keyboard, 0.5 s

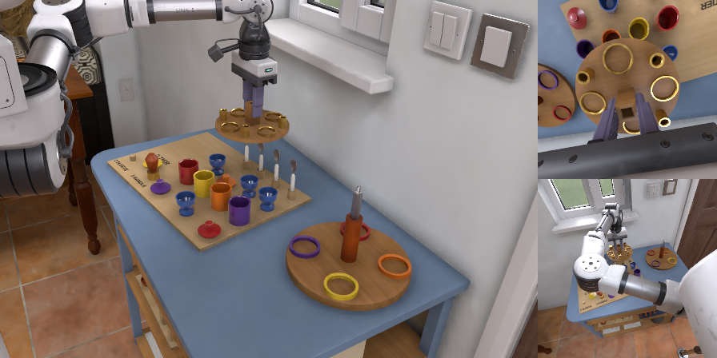R -22 417 996, 0 100 0, -56 -1 83, 24. Base. Camera 644, 2 51 86, 100 -3 0

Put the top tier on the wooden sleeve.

> d74 r21 s92 e2 x12
